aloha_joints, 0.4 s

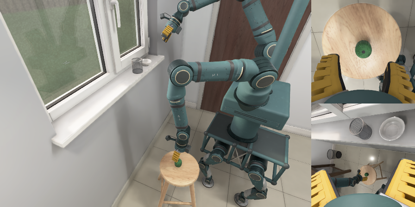R joints -29 35 0 87 11 35 -2, 591 138 1070, 29 58 -76, 43 -79 -44, 87. L joints 35 69 -20 112 -20 -16 -23, 306 399 495, 4 -1 -100, -5 -100 0, 69. Torso joints 11. Camera 62 1020 1336, 45 -68 -58, -83 -55 0
[0.604, 1.208, -0.352, 1.959, -0.342, -0.280, -0.410, 0.79, -0.511, 0.609, -0.001, 1.526, 0.184, 0.609, -0.039, 1.00, 0.011]

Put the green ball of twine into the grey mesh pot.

[0.639, 1.324, -0.339, 1.836, -0.339, -0.278, -0.404, 0.78, -0.511, 0.608, -0.001, 1.526, 0.184, 0.609, -0.039, 1.00, 0.011]
